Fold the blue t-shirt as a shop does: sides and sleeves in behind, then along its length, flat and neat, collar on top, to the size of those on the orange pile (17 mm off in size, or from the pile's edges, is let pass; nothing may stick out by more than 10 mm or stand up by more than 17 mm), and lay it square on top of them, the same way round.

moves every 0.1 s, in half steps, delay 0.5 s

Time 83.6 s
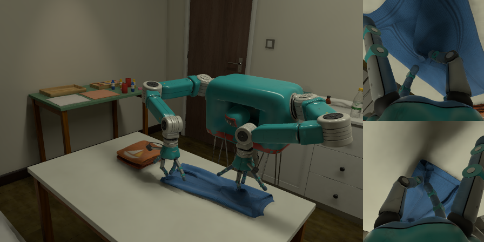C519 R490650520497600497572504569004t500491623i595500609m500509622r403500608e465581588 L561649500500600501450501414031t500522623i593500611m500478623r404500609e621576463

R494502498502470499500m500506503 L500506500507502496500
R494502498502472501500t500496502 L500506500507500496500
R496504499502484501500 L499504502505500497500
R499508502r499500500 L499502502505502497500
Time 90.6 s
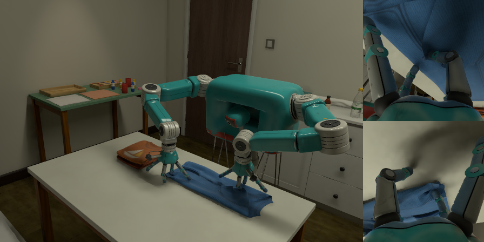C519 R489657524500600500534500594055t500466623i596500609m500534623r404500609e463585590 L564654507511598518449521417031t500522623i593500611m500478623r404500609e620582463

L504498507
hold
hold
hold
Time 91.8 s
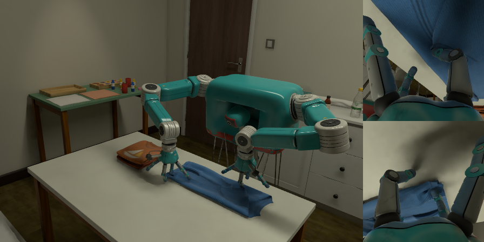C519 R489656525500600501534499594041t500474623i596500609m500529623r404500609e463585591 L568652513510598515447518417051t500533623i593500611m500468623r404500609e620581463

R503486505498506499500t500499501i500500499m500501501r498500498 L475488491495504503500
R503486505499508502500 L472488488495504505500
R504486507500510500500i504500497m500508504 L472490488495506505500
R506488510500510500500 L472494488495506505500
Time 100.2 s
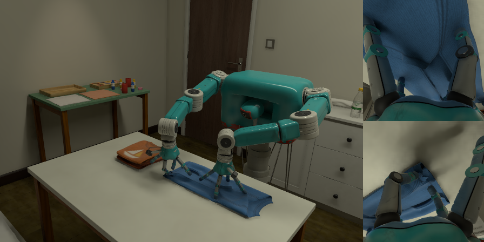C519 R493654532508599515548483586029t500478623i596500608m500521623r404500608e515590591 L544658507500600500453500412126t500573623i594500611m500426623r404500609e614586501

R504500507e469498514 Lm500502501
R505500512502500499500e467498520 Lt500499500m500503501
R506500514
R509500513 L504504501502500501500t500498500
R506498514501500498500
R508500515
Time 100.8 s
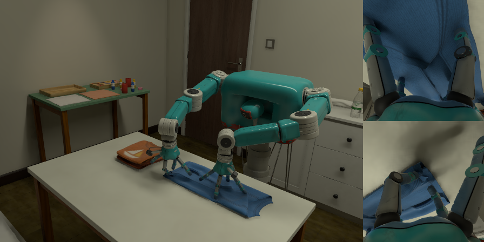C519 R493654532508599515548483586029t500478623i596500608m500521623r404500608e514590592 L544658507500600500453500412126t500573623i594500611m500426623r404500609e614586501

R510500517 Lt500498501m500503501
R510500517501498498500
R510500517502498499500 Lm500504501
R510500517
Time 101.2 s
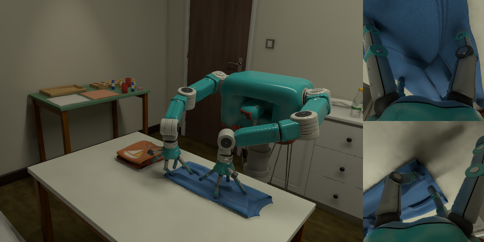C519 R494654535508598516548482586029t500478623i596500608m500521623r404500608e507589596 L544658507500600500453500412126t500573623i594500611m500427623r404500609e614586501

R510500517 Lt500497502m500504502
R508500517501500498500
R509500513
R507500512502500499500 L502504501t500497501
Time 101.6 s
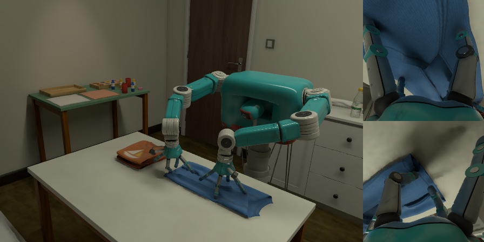C519 R496654538509598516547481586029t500478623i596500608m500521623r404500608e501589601 L544658507500600500453500412126t500573623i594500611m500427623r404500609e614586501

R507498512 Lt500497501
R506498510
R504498507 Li503500497
R503498505
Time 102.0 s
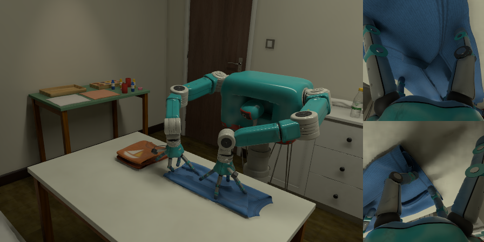C519 R498655542509598517547480586029t500478623i596500608m500521623r404500608e497589604 L544658507500600500453500412126t500573623i594500611m500427623r404500609e614586501

hold
R502498501
hold
Lm500505502
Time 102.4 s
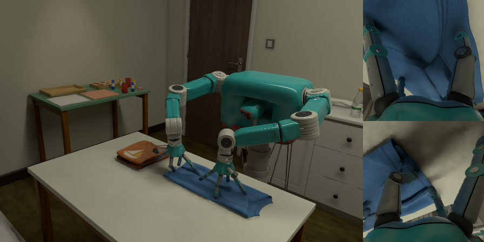C519 R499655544510598518547479586029t500478623i596500608m500521623r404500608e495589606 L544658507500600500453500412126t500573623i594500611m500427623r404500609e614586501

hold
R502494501t500492500m500509500 Lt500497500
R502490501498500499500t500483500m500517500
R504484501498498501500t500476500m500524500
R504482501496498501500t500474500m500528500
R504480501496500501500t500473500m500529500
R506480500496500501500t500473500m500529500
R509482498495498503500m500521499 Lt500497502
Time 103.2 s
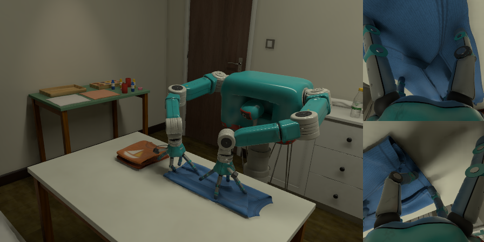C519 R499655545510598518547479586032t500477623i596500608m500522623r404500608e495589607 L544658507500600500453500412126t500573623i594500611m500427623r404500609e614586501

R509484498495498503500t500491500e495484503
R509488498t500496499 Lm500506502
R510490494496500501500
R512492493495498503500m500501500
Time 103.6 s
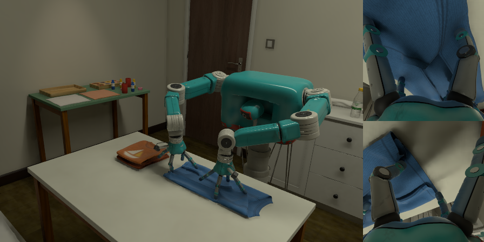C519 R500652545509598516546482587082t500451624i596500608m500547624r404500608e493587609 L544658507500600500453500412126t500573622i594500611m500427623r404500609e614586501

R515492492495498503500
R518492488495500503500
R520492487495500503500
R522494487495500503500
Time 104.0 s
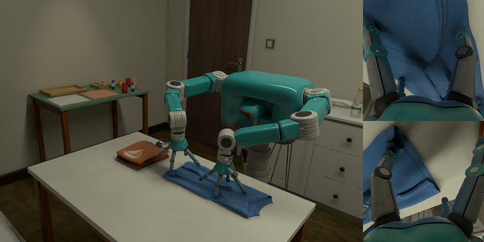C519 R501649544507599513546485588126t500429624i596500608m500572623r404500608e492584609 L544658507500600500453500412126t500573623i594500611m500427623r404500609e614586501

R523494486495498503500 Lm500504501
R523494484495498503500
R523494484493500502500
R523496484493500502500 Lm500504502
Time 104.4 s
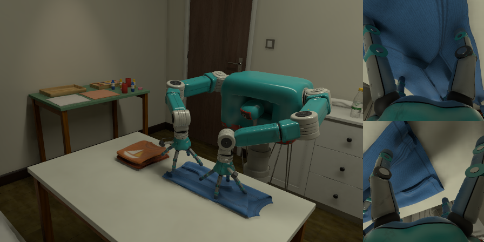C519 R504648542505599509546490588126t500427623i596500608m500573623r404500608e492583609 L544658507500600500453500412126t500573623i594500611m500428623r404500609e614586501

R523496484495498503500
R523496484495498503500
R521498483
R521500483
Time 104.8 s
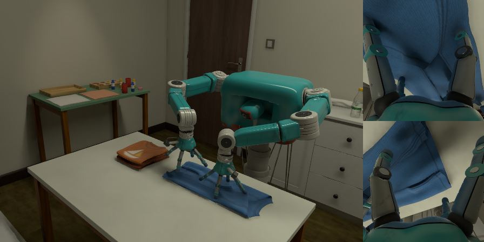C519 R509647539503600505545494589126t500427623i596500608m500573623r404500608e494583607 L544658507500600500453500412126t500573623i594500611m500428623r404500609e614586501

R521502483
R521504483
R519504483
R516506486499500502500 Lm500504501
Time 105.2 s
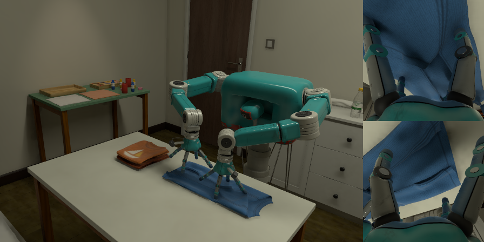C519 R514646535501600501545499590126t500427623i596500608m500573623r404500608e496583605 L544658507500600500453500412126t500573623i594500611m500428623r404500609e614586501

R513508489
R510508493 Lt500498500
R505508495
R503508497 Lm500503502
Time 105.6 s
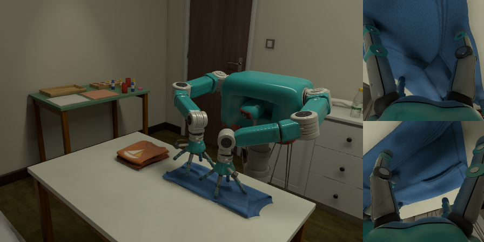C519 R519647531501600501544499590126t500427623i596500608m500573623r404500608e500584601 L544658507500600500453500412126t500573623i594500611m500428623r404500609e614586501

R502510499e505500497 Lt500498501
R502512501
R502512501
R502514501
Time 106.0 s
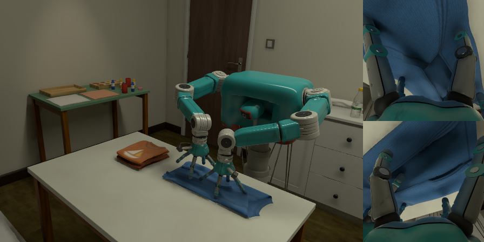C519 R522649528500600501545499590126t500427623i596500608m500573623r404500608e504585598 L544658507500600500453500412126t500573623i594500611m500428623r404500609e614586501

R502512501
R502508501 Lm500503501
R500502500 Lt500497502
hold
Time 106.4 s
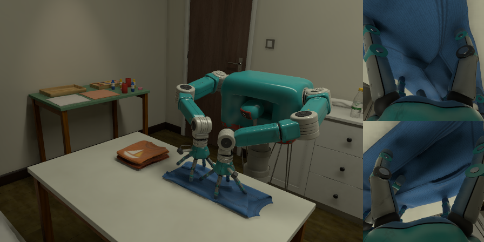C519 R522652528500600501545499590126t500427623i596500608m500573623r404500608e505586597 L544658507500600500453500412126t500573623i594500611m500427624r404500609e614586501

hold
hold
Lt500497501
R500500500 Lm500503500
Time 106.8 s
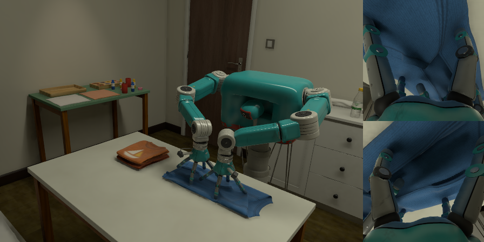C519 R523655528500600501545499590126t500427623i596500608m500573623r404500608e505588597 L544658507500600500453500412126t500573623i594500611m500428624r404500609e614586501

R500502500 Lt500498500
R502502501
R501502502
R499502502 Lt500498501
R500502500 Lm500503502
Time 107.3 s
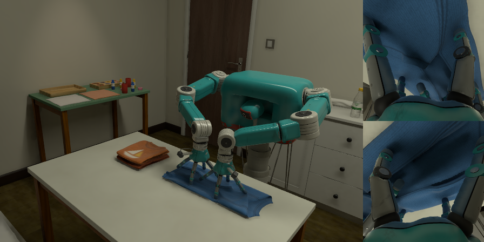C519 R522655528500600501545499590126t500427623i596500608m500573623r404500608e505588597 L544658507500600500453500412126t500572624i594500610m500428623r404500609e614586501

R502502501 Lt500498501
R502502501
R500502500
Li503500497
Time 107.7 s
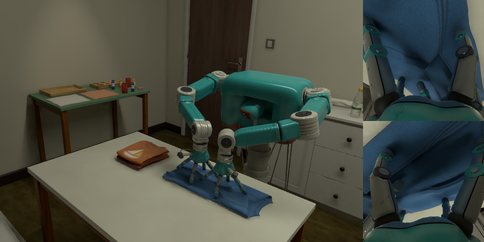C519 R522656528500600501545499590126t500427623i596500608m500573623r404500608e506588597 L544658507500600500453500412126t500573623i594500610m500427622r404500609e614586501

Lm500502501
Rm500499500
hold
hold
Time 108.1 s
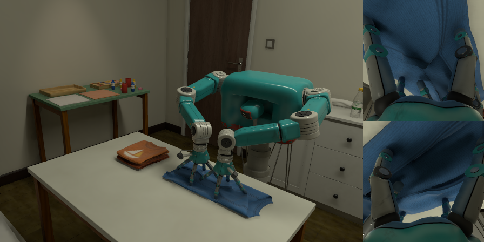C519 R522657528500600501545499589126t500427623i596500608m500573623r404500608e506589597 L544658507500600500453500412126t500573623i594500610m500427623r404500609e614586501

R499500504
R496500505
R492500508
R489500509
R489500511t500501501m500499501 Lt500497501
R488500513
R484500512
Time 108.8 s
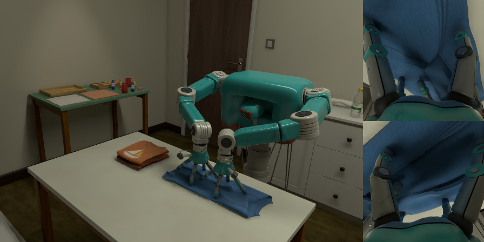C519 R522657528500600501545499590126t500427623i596500608m500573623r404500608e506589597 L544658507500600500453500412126t500573623i594500610m500427623r404500609e614586501

R484502514m500498501
R483502516
R481500516m500497501
R481500516m500497501
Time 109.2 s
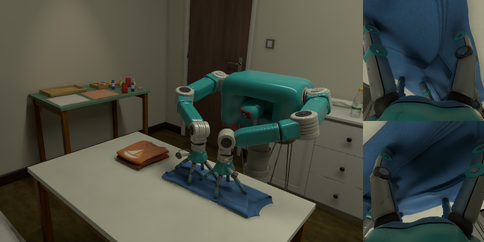C519 R521657529500600501545499589126t500427623i596500608m500573623r404500608e504589599 L544658507500600500453500412126t500573623i594500610m500427623r404500609e614586501

R481502517m500497501
R481502517m500497501
R481500517
R479502517 Lt500497501
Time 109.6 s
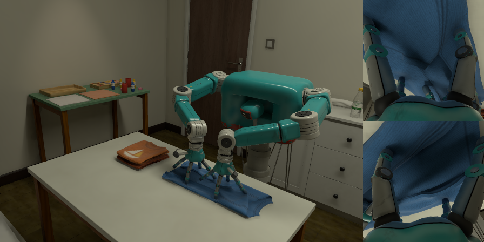C519 R517657532500600501545499589126t500427623i596500608m500574623r404500608e500589601 L544658507500600500453500412126t500572623i594500610m500427623r404500609e614586501

R481502517t500502500
R481500517
R481500516
R484502514 Lt500496502m500503501
